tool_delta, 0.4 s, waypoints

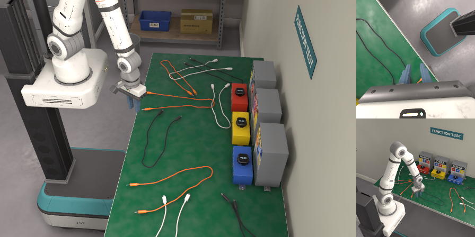R -184 987 1136, 0 100 0, -80 0 60, 24. Base. Camera 1090, 0 68 73, 100 0 0

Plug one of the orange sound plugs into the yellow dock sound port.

R426518535500499565500
